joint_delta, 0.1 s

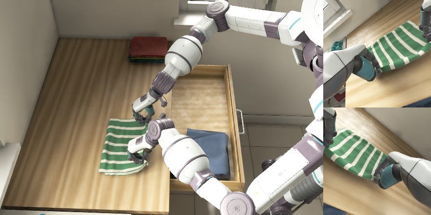R joints 89 46 -91 99 45 -62 67, 737 -180 168, -15 1 -99, 99 -3 -15, 0, tips 23 54 151, 31 70 154, 6 65 152. L joints 74 30 -69 94 35 -77 58, 746 42 169, -15 0 -99, -99 3 15, 0, tips 23 -53 151, 30 -72 154, 7 -66 152. Torso joints 495. Base. Camera 682 1061 1618, -1 -67 -74, -100 1 1

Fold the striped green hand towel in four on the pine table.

R495501499502513496496500t502524489i499481492m501495497 L493501499505504495502500t502474488i499520492m500504498 B500500500
